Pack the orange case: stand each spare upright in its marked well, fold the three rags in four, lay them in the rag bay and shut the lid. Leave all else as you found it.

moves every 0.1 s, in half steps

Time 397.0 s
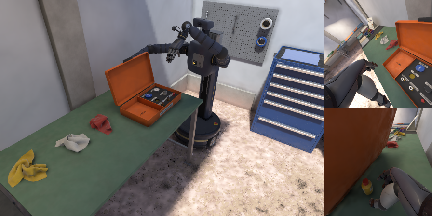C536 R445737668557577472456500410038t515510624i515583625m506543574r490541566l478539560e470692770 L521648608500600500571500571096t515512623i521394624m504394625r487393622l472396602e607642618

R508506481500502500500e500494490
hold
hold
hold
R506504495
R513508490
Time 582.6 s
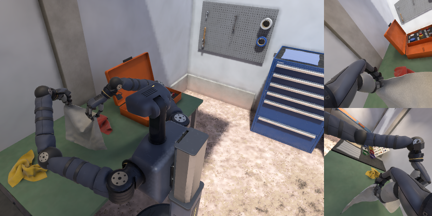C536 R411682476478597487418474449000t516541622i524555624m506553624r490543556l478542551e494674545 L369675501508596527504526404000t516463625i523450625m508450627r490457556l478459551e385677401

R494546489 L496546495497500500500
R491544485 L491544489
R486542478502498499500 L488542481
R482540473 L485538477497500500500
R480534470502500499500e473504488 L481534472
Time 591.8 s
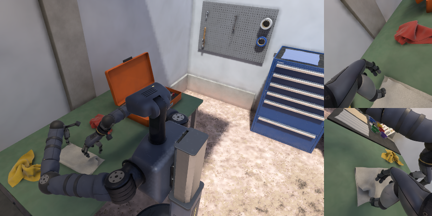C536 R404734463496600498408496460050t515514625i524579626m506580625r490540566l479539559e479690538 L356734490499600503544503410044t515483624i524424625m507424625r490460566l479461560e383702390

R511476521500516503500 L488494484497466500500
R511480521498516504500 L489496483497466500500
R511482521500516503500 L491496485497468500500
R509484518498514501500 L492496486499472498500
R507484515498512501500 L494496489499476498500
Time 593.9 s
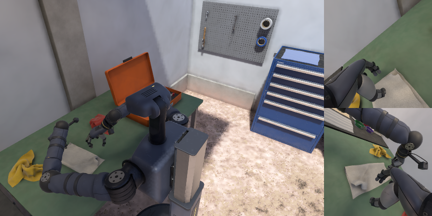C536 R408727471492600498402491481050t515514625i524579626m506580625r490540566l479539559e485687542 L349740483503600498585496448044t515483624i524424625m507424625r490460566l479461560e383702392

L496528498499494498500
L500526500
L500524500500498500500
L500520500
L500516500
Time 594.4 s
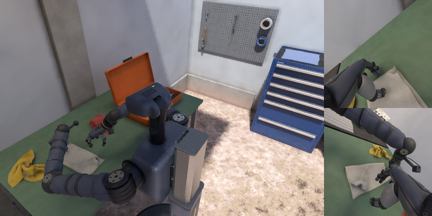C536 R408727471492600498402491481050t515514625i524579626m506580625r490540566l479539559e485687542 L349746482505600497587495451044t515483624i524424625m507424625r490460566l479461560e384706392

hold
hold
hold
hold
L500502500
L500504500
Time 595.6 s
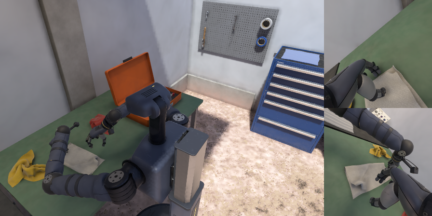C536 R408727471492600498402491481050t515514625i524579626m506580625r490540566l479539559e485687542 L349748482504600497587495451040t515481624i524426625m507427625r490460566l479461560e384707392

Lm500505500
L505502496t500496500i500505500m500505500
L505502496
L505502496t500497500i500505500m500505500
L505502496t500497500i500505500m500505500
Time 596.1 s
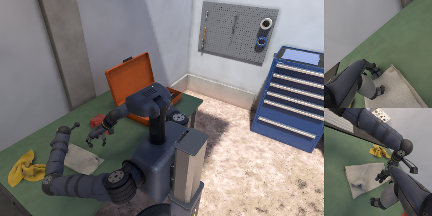C536 R408727471492600498402491481050t515514625i524579626m506580625r490540566l479539559e485687542 L350748481504600497587495451027t515476624i524432625m507434625r490460566l479461560e384707391

L505502496t500497500i500505500m500505500
L505502496t500496500i500505500m500505500
L506500498t500496500i500505500m500505500
L506500498t499496500i500505500m500505500
L505500496t499496500i500505500m500505500
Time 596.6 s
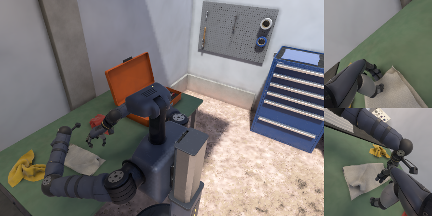C536 R408727471492600498402491481050t515514625i524579626m506580625r490540566l479539559e485687542 L352748481504600497587495451014t515470624i524440625m507442625r490460566l479461560e384707390

L505500496t500496500i500505500m500505500
Lt500496500i500506500m500505500
L504498499t500496500i500506500m500506500
L506498498t500495500i499506500m500506500
Lt500495500i499506499m500506499
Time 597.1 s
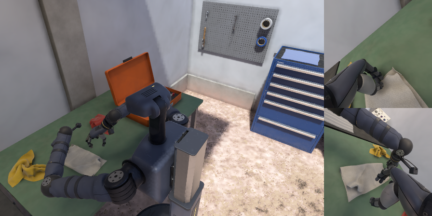C536 R408727471492600498402491481050t515514625i524579626m506580625r490540566l479539559e485687542 L353748480504600497587495451000t515464624i524448626m507450626r490460566l479461560e384707389

Lt500495500i500506498
Lt500495500
Lt500494500
Lt500493500
Lt500492499i499501500
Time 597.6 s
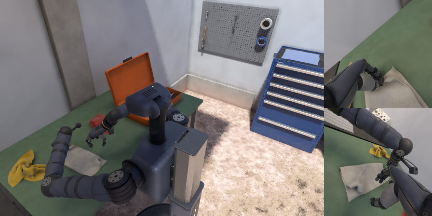C536 R408727471492600498402491481050t515514625i524579626m506580625r490540566l479539559e485687542 L353748480504600497587495451000t515460626i525452625m507452625r490460566l479461560e384707389

Lt500494499i499499501
Lt501492496i498502499m499504498r500500499l500499499
Lt501487495i498506498m499507497r500500497l501500497
Ll501500497
Lr500500497l501499497
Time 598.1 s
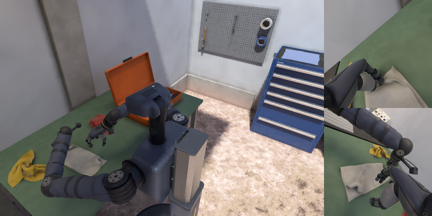C536 R408727471492600498402491481050t515514625i524579626m506580625r490540566l479539559e485687542 L353748480504600497587495451000t515459625i524452625m507453625r490460563l479461557e384707389

Lr500500497l501499497
hold
Lt500489496i499502499m499504498l500500499
L498496501t500499499i500495501m500495500r500500502l500500501
L498494501t499512499i500484501m500484500r500501503l500500503
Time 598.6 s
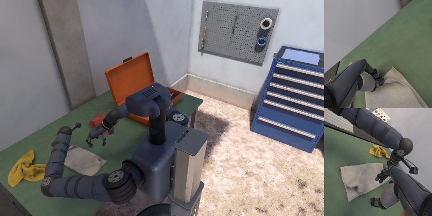C536 R408727471492600498402491481050t515514625i524579626m506580625r490540566l479539559e485687542 L353748480505600497587495451000t515460625i524450625m507450625r490460562l479460555e384707389

L498494501t499516499i500484500m500481500r500501503l500500503
L498490501500502500500t500515500i500484500m499484500r500500502l500500503
L498484501501504502500t500508500i500490500r500500502
L500476500502504503500
L499472498502506503500r500499501l500501501
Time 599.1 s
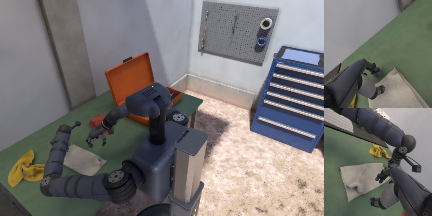C536 R408727471492600498402491481050t515514625i524579626m506580625r490540566l479539559e485687542 L352744481503600498586496449030t515476624i524431626m506431625r490461565l479460559e384706389

L497470500502506503500r500499501e495484494
L498472501502506503500e495482494
L500476500502506503500
L500480500
L498486501501502502500
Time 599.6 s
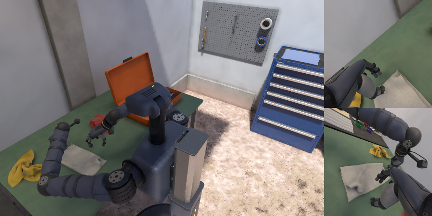C536 R408727471492600498402491481050t515514625i524579626m506580625r490540566l479539559e485687542 L352737481501600500583499445030t515476624i524431626m506431625r490460566l478461560e383703388

hold
hold
hold
R501500502498498501500 L505498496500504500500t500507500i500493500m500493500
R504500502500496503500 L511496494500508500500t500512500i500487500m500487500
R506502501498494504500 L518494491500512500500t500511500m500489500
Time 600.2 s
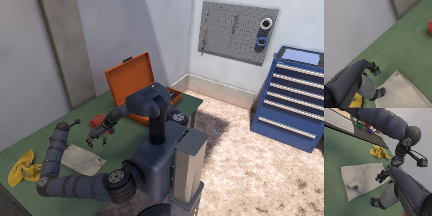C536 R409727472490600498403490479050t515514625i524579626m506580625r490540566l479539559e486687542 L353736480500600500581500441048t515484624i524421626m506421625r490460566l478461560e382702386

R507504502498492504500 L523494487500516500500
R508504507496488505500 L528492481500522500500
R509504508496486508500 L534490479500528500500
R512506509495484509500e537510515 L540492477500530500500
R513506507495480509500e541508517 L542498476500532500500
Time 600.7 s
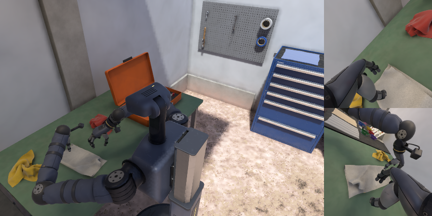C536 R411728473485599493407483467050t515514625i524579626m506580625r490540566l479539559e493690545 L362734475499600500565500424055t515488624i524418626m506418625r490460566l478461560e382703378

R515508509493480510500e540510512 L542504476499534498500
R515508509493480510500 L540508477499534498500
R515508509493478510500 L540510477502532499500
R515508509494478512500 L537510476502532499500
R513510510496478511500 L536510478499530498500
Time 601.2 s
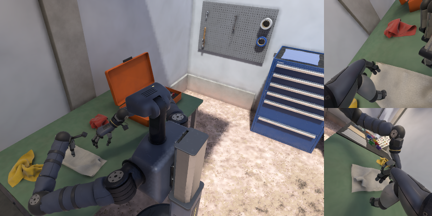C536 R415730475477596483418472451050t515514625i524579626m506580625r490540566l479539559e504692549 L373737468500600500539501408055t515488624i524418626m506418625r490460566l478461560e382705368

R513508510495480509500 L533508480499526498500
R513508510493482510500 L528508484500522500500
R512508509495482509500 L523506487500520500500
R510506507495484506500 L517510489500516500500
R509504505495486506500 L513516490499510498500e501498489
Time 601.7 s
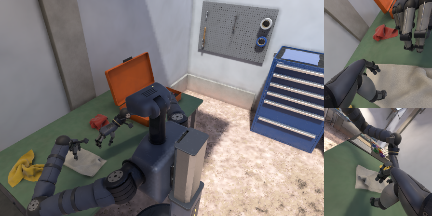C536 R417732477473593475429463440050t515514625i524579626m506580625r490540566l479539559e512695550 L379739465500600500521500402055t515488624i524418626m506418625r490460566l478461560e383706363

R508506507498488507500 L508522494499506498500
R506504505498488507500 L503522498
R505502504496490505500 L502526499
R504504502497494502500 L500526500
R502502503498496501500 L500522500
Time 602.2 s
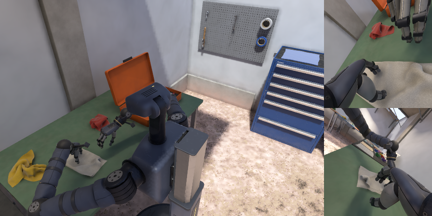C536 R419733478471591470436458435050t515514625i524579626m506580625r490540566l479539559e515698550 L380746464500600500520500402055t515488624i524418626m506418625r490460566l478461560e384708361

R501502502498496501500 L500516500
R503500500
L500502500
L500500500
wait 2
R499502498500500503500
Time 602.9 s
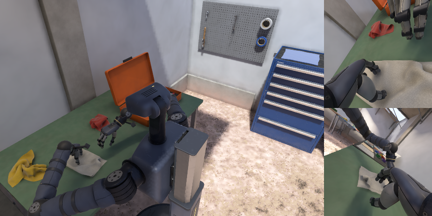C536 R419733478471590469437457435050t515514625i524579626m506580625r490540566l479539559e515699550 L380747464500600500520500402055t515488624i524418626m506418625r490460566l478461560e384709361

R498502497495498506500 L500502500
R496504495489498509500 L500504500
R495506494486498511500 L500504500
R493508490482496516500 L500504500
R491508489477494520500
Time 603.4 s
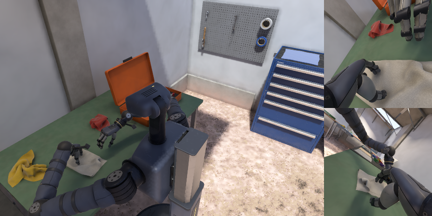C536 R418734476463584459443445438050t515514625i524579626m506580625r490540566l479539559e517707548 L380748464500600500520500402055t515488624i524418626m506418625r490460566l478461560e385709361

R492510486476494521500
R490510487474496522500
R491510489476496521500e510576464 Li500500499
R493510490479496519500
R493506490482496516500
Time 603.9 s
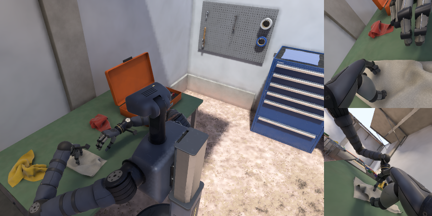C536 R415735473452565441458424450050t515514625i524579626m506580625r490540566l479539559e520727540 L380748464500600500520500402055t515488624i524418625m506418625r490460566l478461560e385709361

R494508489485496514500
R490512487492498509500
R488518484495500504500
R485520481497500502500
R485522481
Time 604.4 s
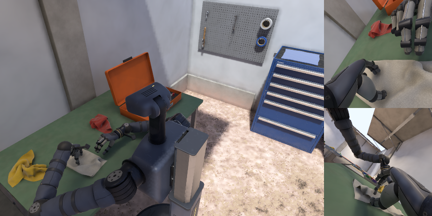C536 R413738470448557436465418456050t515514625i524579626m506580625r490540566l479539559e519736534 L380748464500600500520500402056t515489624i524418625m506418625r490460566l478461560e385709361

R500500500500500500500 L500500500
R500500503
hold
hold
hold
R500500503
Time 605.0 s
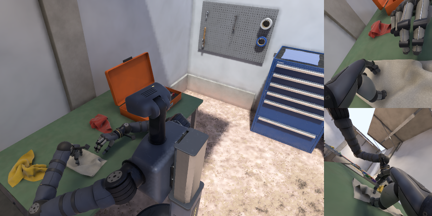C536 R412738470447557437465418456050t515514625i524579626m506580625r490540566l479539559e519736534 L380748464500600500520500402056t515489624i524418625m506418625r490460566l478461560e385709361

Re498492507
R501500502e499484511
Re498480514
hold
hold
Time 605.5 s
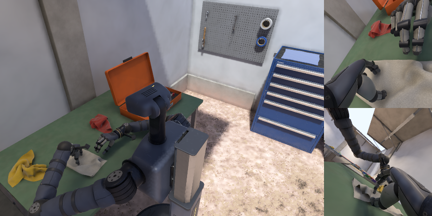C536 R412738470448557436465418456050t515514625i524579626m506580625r490540566l479539559e519733536 L380748464500600500520500402056t515489624i524418625m506418625r490460566l478461560e385709361

hold
L501500502
hold
R499500498502500499500 L500502500
R498500497505500496500
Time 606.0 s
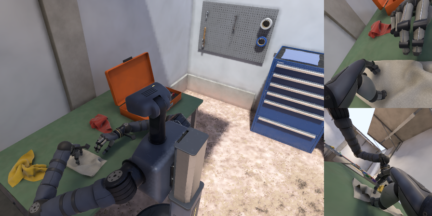C536 R412738470448557437464418455050t515514625i524579626m506580625r490540566l479539559e519733536 L380748464500600500520500402056t515489624i524418625m506418625r490460566l478461560e385709361

R497500492510500493500e489486509 L500502500
R494500489514500489500e483476513
R493502488515500486500e474460522
R493502488516500485500e471446528
R494502489516500485500
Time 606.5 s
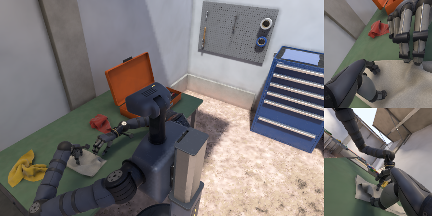C536 R410739467455571445456429445050t515514625i524579626m506580625r490540566l479539559e513725541 L380748464500600500520500402056t515489624i524418625m506418625r490460566l478461560e385709361

R495500491514500489500
R495504491510500493500
R494508489506500495500
R490512487
R489512486502500499500
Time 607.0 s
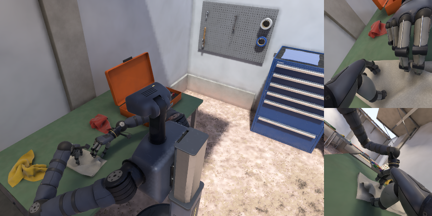C536 R409742465459576450452435441050t515514625i524579626m506580625r490540566l479539559e507717543 L380748464500600500520500402056t515489624i524418625m506418625r490460566l478461560e385709361

R489510483
R488506484
R487502483
R487498483
R487500483
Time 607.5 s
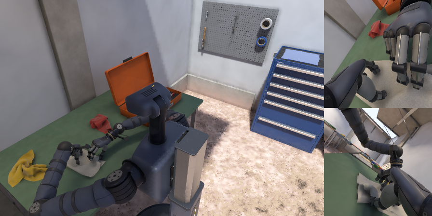C536 R405743460460577450452436440050t515514625i524579626m506580625r490540566l479539559e502718542 L380748464500600500520500402056t515489624i524418625m506418625r490460566l478461560e385709361

R487502483
R485500484
R485498484
R491500482
R501502484
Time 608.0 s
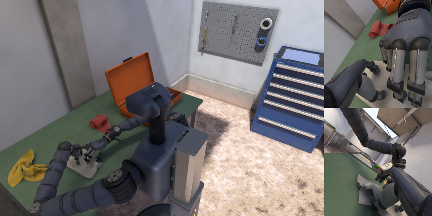C536 R402743455460577450452436440050t515514625i524579626m506580625r490540566l479539559e497717540 L380748464500600500520500402056t515489624i524418625m506418625r490460566l478461560e385709361

R509500488 Lm500501500
R514498492e502488506
R516500495e506488508
R519500498e512492509
R521500501e516496508
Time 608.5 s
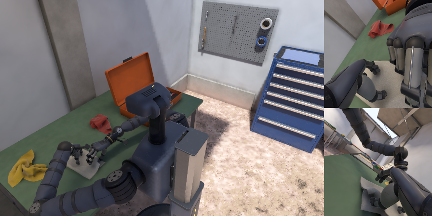C536 R406743454459577450452436440050t515514625i524579626m506580625r490540566l479539559e498715541 L380748464500600500520500402055t515489624i524418625m506418625r490460566l478461560e385709361

R521498504e519496508 Lm499500500
R522498506e519494508
R524500505
R522500503
R522500506
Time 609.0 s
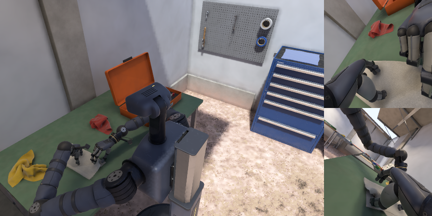C536 R412742455459577450452436440050t515514625i524579626m506580625r490540566l479539559e503714544 L380748464500600500520500402055t515489624i524418625m506418625r490460566l478461560e385709361

R522498506 Lm501499500
R522498506
R524496505
R524492505
R525488506
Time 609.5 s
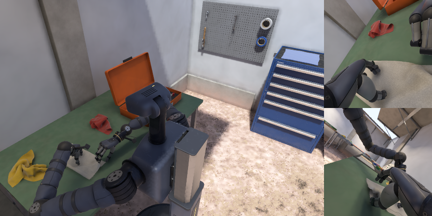C536 R419741457459577450452436440050t515514625i524579626m506580625r490540566l479539559e509712546 L380748464500600500520500402056t515489624i524418625m506418625r490460566l478461560e385709361

R526486508 Lm500500501
R523486507
R518488504
R510492503
hold
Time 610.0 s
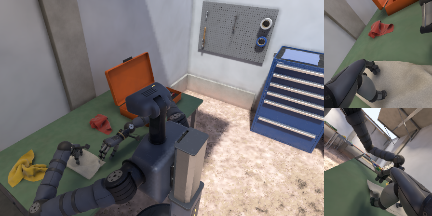C536 R423738458459577450452436440050t515514625i524579626m506580625r490540566l479539559e514710547 L380748464500600500520500402055t515489624i524418625m506418626r490460566l478461560e385709361

L500502500m500499500
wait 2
Lm500499500
B499500500
hold
B498500500
B497500500
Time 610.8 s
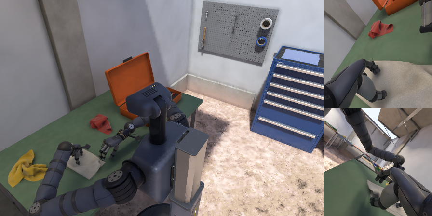C536 R423738458460577450452436440050t515514625i524579626m506580625r490540566l479539559e514710547 L380748464500600500520500402056t515489624i524418625m506418625r490460566l478461560e385709361

B496500500
B495500500
B494500500
Lm500501500 B494500500
B494500500
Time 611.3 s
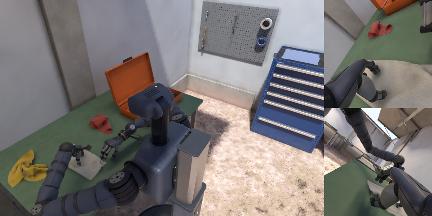C536 R426738456459577450452436440050t515514625i524579626m506580625r490540566l479539559e517710545 L382748462500600500520500402056t515489624i524418625m506417625r490460566l478461560e387709359

B493500500
B492500500
B492500500
B492500500
B491500500
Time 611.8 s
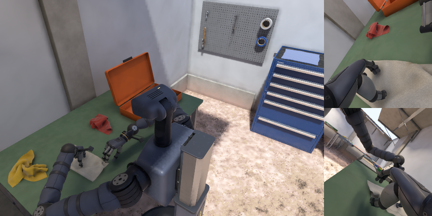C536 R429738454459577450452436440050t515514625i524579626m506580625r490540566l479539559e520710543 L386748460500600500520500402056t515489624i524418625m506418625r490460566l478461560e391709357

B490500500
B490500500
Lm500501500 B490500500
B490500500
B489500500
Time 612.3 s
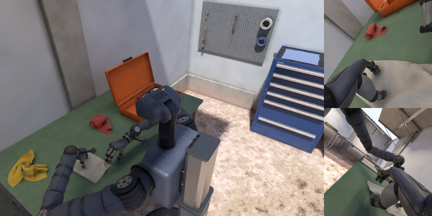C536 R434738451460577450452436440050t515514625i524579626m506580625r490540566l479539559e524710540 L390748457500600500520500402055t515489624i524418625m506418625r490460566l478461560e395709354

B489500500
B489500500
B489500500
B489500500
B489500500
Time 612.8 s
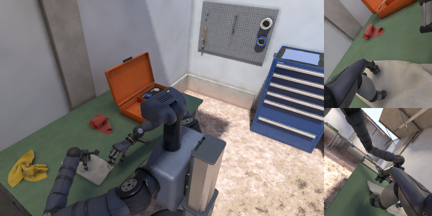C536 R439738448460577450452436440050t515514625i524579626m506580625r490540566l479539559e529710537 L395748454500600500520500402055t515489624i524418625m506418625r490460566l478461560e400709351

B489500500
B489500500
Lm500500501 B489500500
B489500500
B490500500
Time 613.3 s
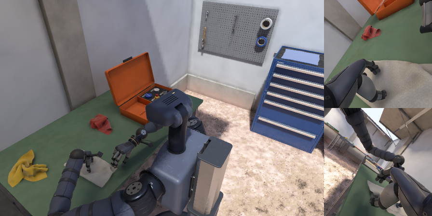C536 R444738445459577450452436440050t515514625i524579626m506580625r490540566l479539559e534710534 L400748451500600500520500402056t515489624i524418625m506418626r490460566l478461560e405709348

Lm501500500 B490500500
B490500500
B491500500
B492500500
B492500500
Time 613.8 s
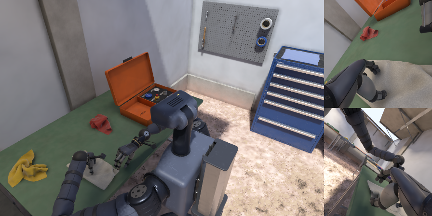C536 R448738442459577450452436440050t515514625i524579626m506580625r490540566l479539559e538710531 L404748448500600500520500402056t515489624i524418625m507418625r490460566l478461560e409709345

B492500500
Lm499501500 B492500500
B493500500
B494500500
B495500500
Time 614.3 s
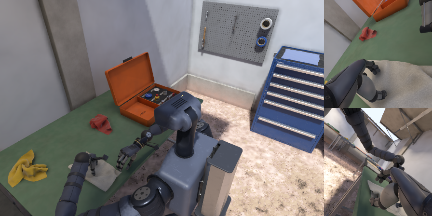C536 R451738440459577450452436440050t515514625i524579626m506580625r490540566l479539559e542710529 L407748446500600500520500402056t515489624i524418625m506418625r490460566l478461560e412709343

B495500500
B496500500
B497500500
Lm501500500 B498500500
B498500500
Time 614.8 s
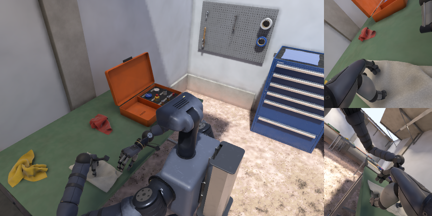C536 R453738439459577450452436440050t515514625i524579626m506580625r490540566l479539559e543710528 L409748445500600500520500402055t515489624i524418625m506418625r490460566l478461560e414709342

hold
B498500500
B489500500
B475500500
B466500500
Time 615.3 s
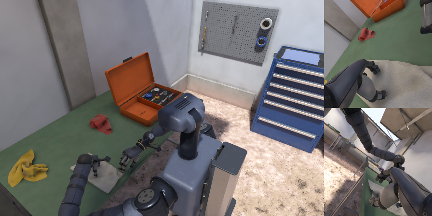C536 R456739437460577450452436441050t515514625i524579626m506580625r490540566l479539559e548710525 L412748443500600500520500402056t515488624i524418625m507418625r490460566l478461560e418709339

Li500500501 B469500500
B482500500
hold
hold
hold
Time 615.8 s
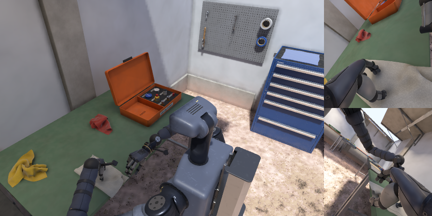C536 R464738432460577450452436440050t515514625i524579626m506580625r490540566l479539559e555710520 L420748438500600500520500402055t515488624i524418626m507419625r490460566l478461560e425709334

Lm499499500
Li500500499
hold
hold
hold
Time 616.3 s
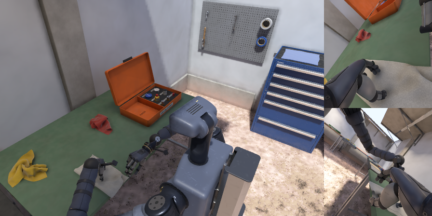C536 R464738431460577450452436440050t515514625i524579626m506580625r490540566l479539559e555710521 L420748438500600500520500402055t515489624i524418625m506418625r490460566l478461560e425709334

R500498503502502499500 L503500498
R499496508505504496500 L506500495
R497492512505506494500 L510500493
R495490516508508491500 L510500493i500500501m501500501
R494486522511510489500 L509502495
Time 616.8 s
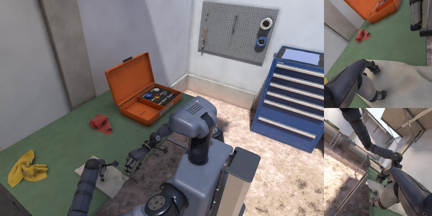C536 R463737434461580455447440440050t515514625i524579626m506580625r490540566l479539559e552699523 L422748436500600500520500402056t515488624i524418625m506417625r490460566l478461560e426709333

R494482525512510486500 L509502495m501501500
R496484521510510487500 L508502494
R495488524511510489500e459344473 L506502495m500501500
R495488529511510489500e473374468 L506502495
R493486530512512486500e483404468 Li500500499
